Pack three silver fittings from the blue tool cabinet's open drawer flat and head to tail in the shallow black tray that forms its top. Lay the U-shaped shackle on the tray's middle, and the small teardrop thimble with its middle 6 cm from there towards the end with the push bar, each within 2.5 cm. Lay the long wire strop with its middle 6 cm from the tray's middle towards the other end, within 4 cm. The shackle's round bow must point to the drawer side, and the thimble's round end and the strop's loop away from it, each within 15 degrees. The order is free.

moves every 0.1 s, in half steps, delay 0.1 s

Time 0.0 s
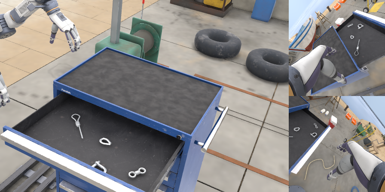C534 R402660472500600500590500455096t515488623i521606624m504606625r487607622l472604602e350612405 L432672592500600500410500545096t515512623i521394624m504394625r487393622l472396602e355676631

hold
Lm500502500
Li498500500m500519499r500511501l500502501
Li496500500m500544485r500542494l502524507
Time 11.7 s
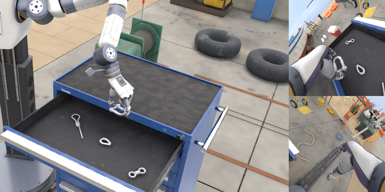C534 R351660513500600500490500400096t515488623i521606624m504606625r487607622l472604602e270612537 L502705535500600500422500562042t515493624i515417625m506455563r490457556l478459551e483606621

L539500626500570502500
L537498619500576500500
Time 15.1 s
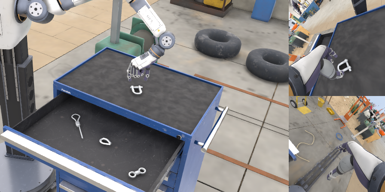C534 R351660513500600500490500400096t515488623i521606624m504606625r487607622l472604602e270612537 L517702588500600500597500523037t515489624i515417626m506456574r491459566l479461560e484604613

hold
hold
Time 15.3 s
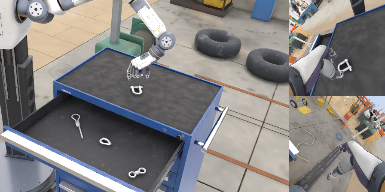C534 R351660513500600500490500400096t515488623i521606624m504606625r487607622l472604602e270612537 L517702588500600500598500522037t515489624i515417626m506456574r491459566l479461560e484604613

L500526500
L502550500
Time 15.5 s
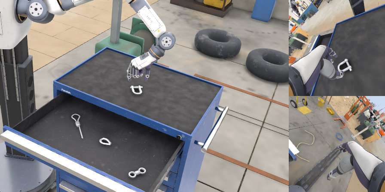C534 R351660513500600500490500400096t515488623i521606624m504606625r487607622l472604602e270612537 L517702588500600500598500522037t515489624i515417626m506456574r491459566l479461560e484605613

L502560498
L504550498500498500500
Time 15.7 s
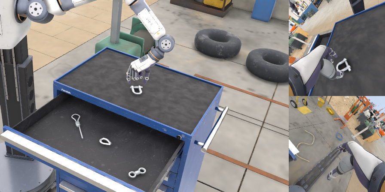C534 R351660513500600500490500400096t515488623i521606624m504606625r487607622l472604602e270613537 L517708588500600500598500522037t515489624i515417626m506456574r491459566l479461560e486609612

L500536500
L498524502t500494500i500504500
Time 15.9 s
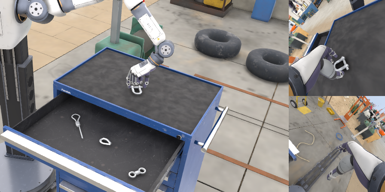C534 R352660513500600500490500400096t515488623i521606624m504606625r487607622l472604602e270613537 L517713587500600500597500523037t515489624i515417626m506456574r491459566l479461560e487612611

L498514500
L500510500i500504500
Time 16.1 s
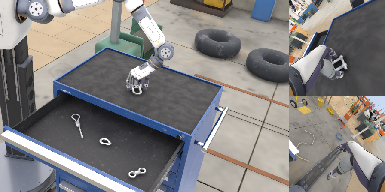C534 R351660513500600500490500400096t515488623i521606624m504606625r487607622l472604602e270613537 L517715587500600500597500523034t515487625i515419626m506456574r491459566l479461560e487613610

Lt500496500i500505500
Lt500497500i500505500
